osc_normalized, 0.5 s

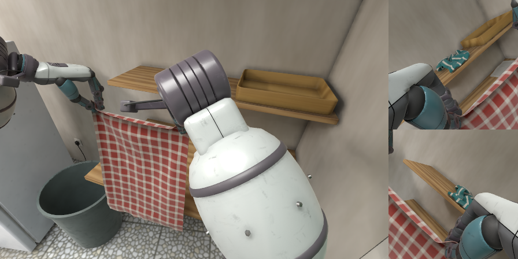R 633 -232 1227, 28 11 -95, 90 33 30, 0, tips 22 48 154, 30 64 155, 6 60 155. L 632 60 1233, 29 -12 -95, -89 34 -31, 0, tips 21 -48 154, 31 -64 155, 6 -61 154. Base. Camera 246 -393 1504, 78 26 -57, 33 -94 2

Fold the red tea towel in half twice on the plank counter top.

[0.367, -0.001, -0.065, 0.095, -0.273, 0.004, 1.00, 0.000, 0.000, 0.000, 0.000, 0.000, 0.000, 0.000, 0.000, 0.000, 0.364, 0.002, -0.059, -0.105, -0.271, -0.002, 1.00, 0.000, 0.000, 0.000, 0.000, 0.000, 0.000, 0.000, 0.000, 0.000, 0.000, 0.000, 0.000]
